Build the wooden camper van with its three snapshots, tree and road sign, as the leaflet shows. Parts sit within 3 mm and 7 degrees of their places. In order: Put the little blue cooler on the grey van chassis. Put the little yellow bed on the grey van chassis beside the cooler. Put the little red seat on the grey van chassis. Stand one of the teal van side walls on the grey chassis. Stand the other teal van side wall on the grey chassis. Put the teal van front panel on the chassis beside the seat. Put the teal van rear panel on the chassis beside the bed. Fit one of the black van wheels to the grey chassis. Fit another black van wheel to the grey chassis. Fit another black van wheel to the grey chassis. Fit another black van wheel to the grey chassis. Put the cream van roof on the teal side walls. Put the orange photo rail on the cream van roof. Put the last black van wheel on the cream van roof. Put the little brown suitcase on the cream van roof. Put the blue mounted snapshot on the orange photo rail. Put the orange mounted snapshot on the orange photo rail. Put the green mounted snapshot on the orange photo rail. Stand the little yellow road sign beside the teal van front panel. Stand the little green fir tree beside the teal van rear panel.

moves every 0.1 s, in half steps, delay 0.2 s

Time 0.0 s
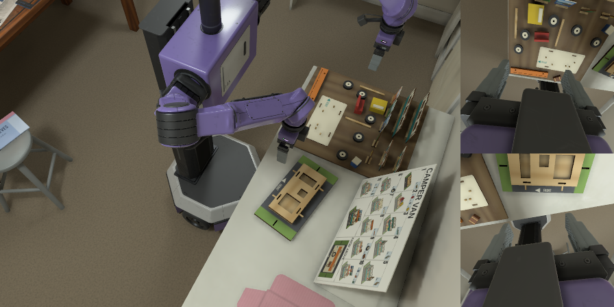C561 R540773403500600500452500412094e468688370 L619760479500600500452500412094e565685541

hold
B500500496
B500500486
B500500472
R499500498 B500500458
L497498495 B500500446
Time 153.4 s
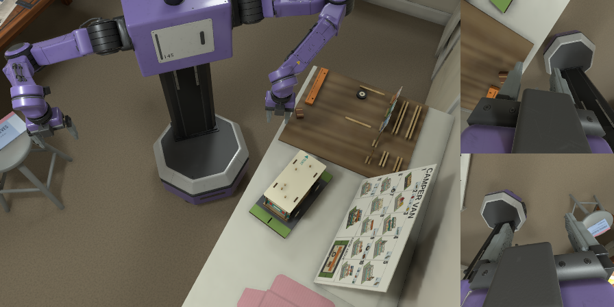C561 R360773415500600500403500475094e324752483 L540800448499600500400499498050e587730519

L590510553500400498500
L589510557500400498500
L588510560500398498500
L585510566500398498500e464574598
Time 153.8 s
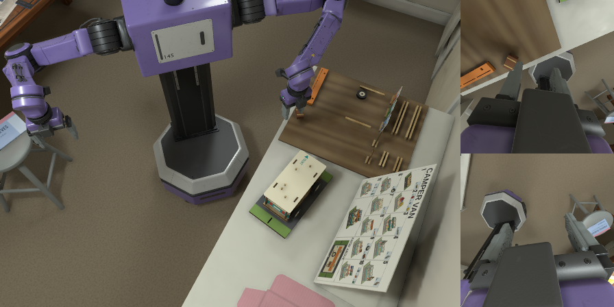C561 R360773415500600500403500475094e324752482 L554801456500600499416499446050e586742536

L582510569502398500500
L580510577502398499500
L575510580502398499500
L571510581502398499500
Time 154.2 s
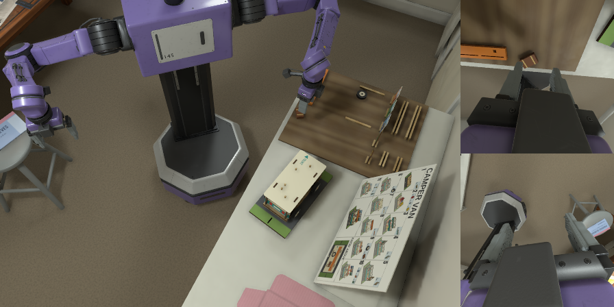C561 R360773415500600500403500475094e324752483 L567803466499600499457499410050e580753551

L565510582500398498500e444528577
L556508584500398498500e441522572
L548508584500398498500e440516570
L535508587502398500500e438508567
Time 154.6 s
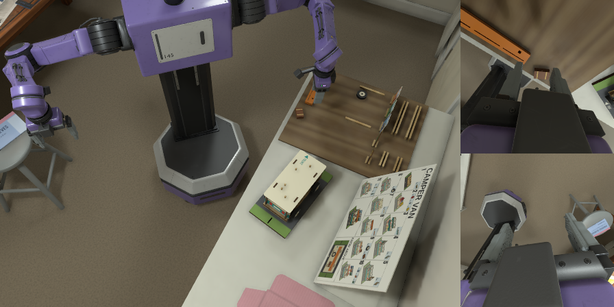C561 R360773415500600500403500475094e324752483 L577805479500600499512499401050e571759564

L522510588502398500500e438490567
L509514582502404500500e442464568
L498518576500412498500e448436563
L492524560500430498500e459432550
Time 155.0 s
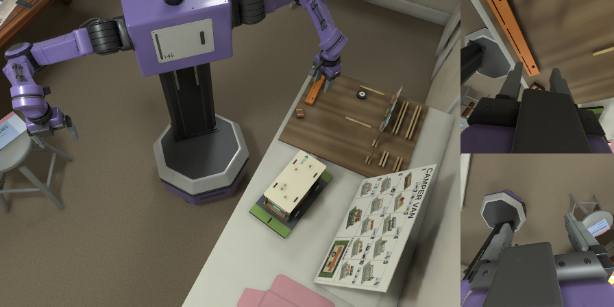C561 R360773415500600500403500475094e324752483 L583806492500600499563500422050e561758575

L492526543500448498500e471440536
L494526525500470500500e485458519
L497522514500484500500e497468505
L499516506e500484502
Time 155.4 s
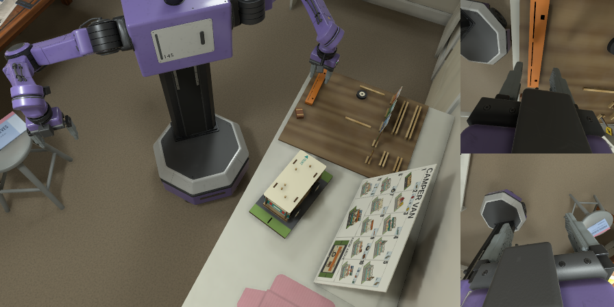C561 R360773415500600500403500475094e324752483 L582810502501600500588499452050e555749582

hold
hold
hold
hold
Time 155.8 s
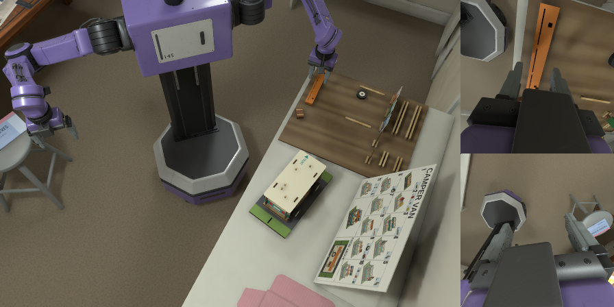C561 R360773415500600500403500475094e324752483 L581812503501600500590499456050e555747582

L500504500
L500512500e505490497
L500522498500502500500e512478495
L502532499
L502540499
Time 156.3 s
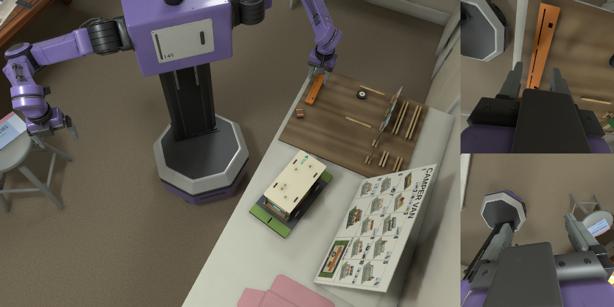C561 R360773415500600500403500475094e324752483 L581814503501600500590499455050e556746582

L502544500
L500542500
L500538500
L500528500
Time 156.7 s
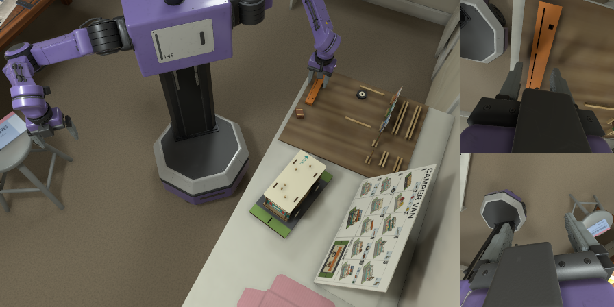C561 R360773415500600500403500475094e324752483 L582820503500600500589500455050e558745580

L500520500
hold
L500504500500500502460
L500502500500500502460
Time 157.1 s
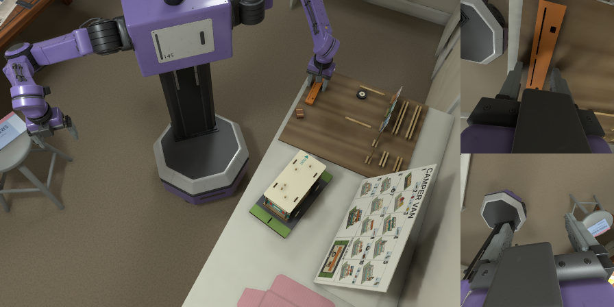C561 R360773415500600500403500475094e324752483 L582824502501600500589499455050e558746580

L500500500500500500460
L500500500500500500490
L500500500500502500490
L500500500500500500490
hold
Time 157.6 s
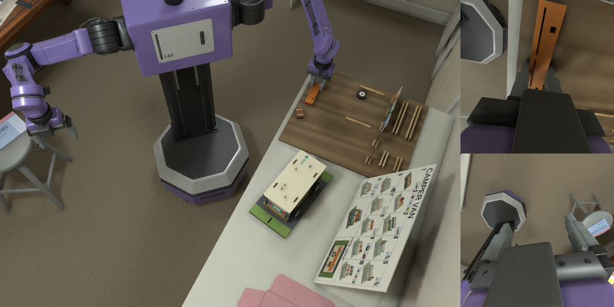C561 R360773415500600500403500475094e324752483 L582824502500600500589500455029e558746580

L500494500500500500500
L500484500
L502470492500506500500
L505460481500514500500e510500492
L504452458500530500500
L503450435500546500500
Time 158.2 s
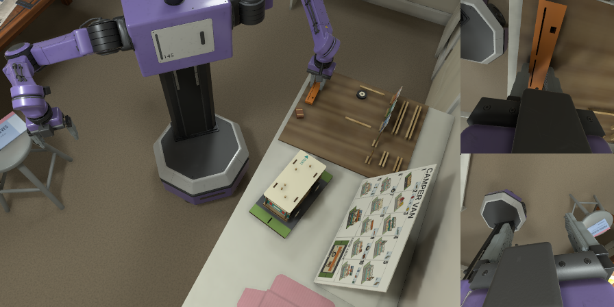C561 R360773415500600500403500475094e324752483 L582822502500600500589500454029e559745580

L495452412500566500500
L485458393500580500500
L473460382500590500500
L466462378500596500500
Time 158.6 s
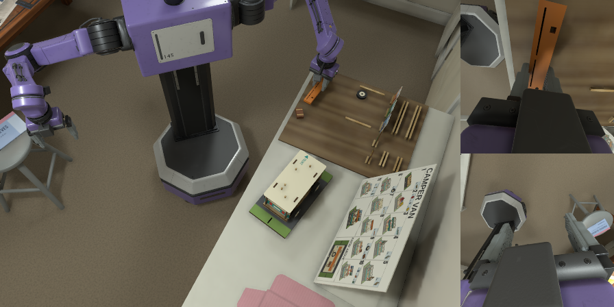C561 R360773415500600500403500475094e324752483 L582814492500600500574500432029e568745571

L461462379500598500500
L461460381500598500500
L461460381498598500500
L461460381498598500500
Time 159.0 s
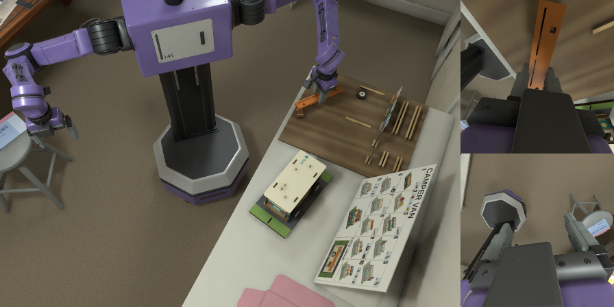C561 R360773415500600500403500475094e324752483 L577808473500600500530500405029e580743554

L459462381498598500500
L460462383500598500500
L460462383500598500500
L462462384500596500500
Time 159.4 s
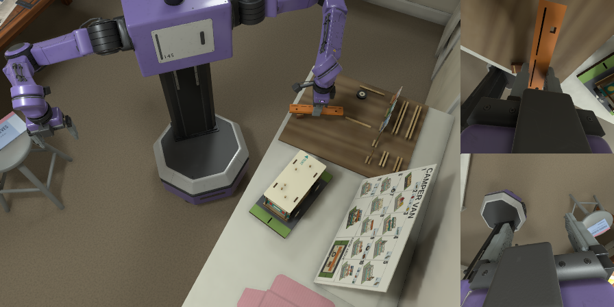C561 R360773415500600500403500475094e324752483 L571802454500600500476500403029e586740534

L462460384498596500500
L462460384498596501500
L464464386498598501500
L464468386498598501500
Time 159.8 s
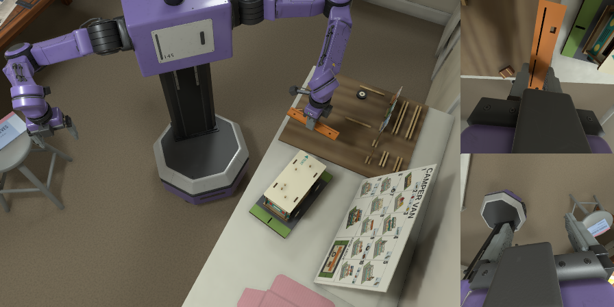C561 R360773415500600500403500475094e324752483 L565796436500600501430501428029e587735514

L464476386498598500500e467492389
L464480386498598500500
L464484384498598500500
L466488387498598500500
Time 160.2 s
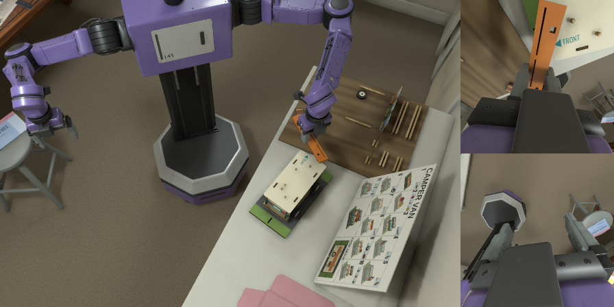C561 R360773415500600500403500475094e324752483 L559791418500600500403500475029e582733496

L468490387498596500500e439514397
R500500500 L469492392498594500500e434518406
L472500403498584500500e434520416
L477510418498570500500e437520427
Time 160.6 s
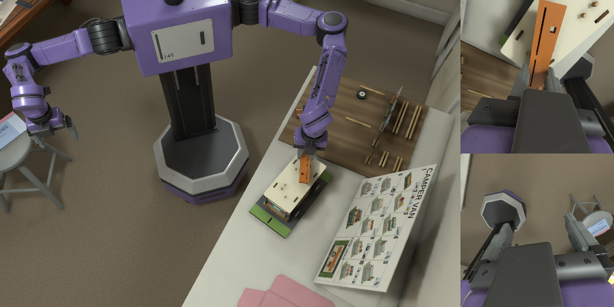C561 R360773415500600500403500475094e324752483 L554789400500600501404500528029e573734479

L485522443498550500500
L492528465498532500500
L498528483
L501522494
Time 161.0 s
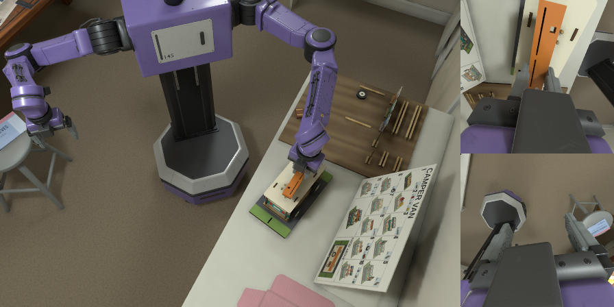C561 R360773415500600500403500475094e324752482 L550791387500600501421499561029e564737469

L500514498
hold
hold
hold
